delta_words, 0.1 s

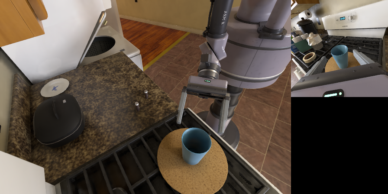R 118 381 238, -32 36 -87, -94 0 35, 104. Camera 529, -7 72 69, 99 10 0

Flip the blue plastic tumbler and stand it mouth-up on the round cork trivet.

R right 7 up 25 away 17 tipaway 3 tipright 1
